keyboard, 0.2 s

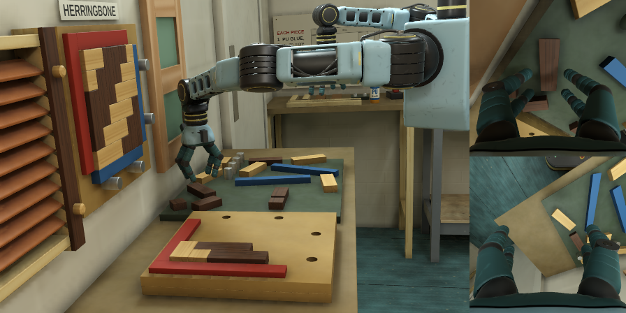R 276 214 1662, 0 100 0, -65 0 -76, 112, tips 19 -66 131, 19 66 131, -19 66 131, -19 -66 131. L -118 381 1367, 0 100 -1, 87 1 50, 46, tips 18 31 131, 19 -30 131, -19 -31 131, -19 31 131. Base. Camera 462, -2 24 97, 100 7 0

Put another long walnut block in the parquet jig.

L> f26 w1
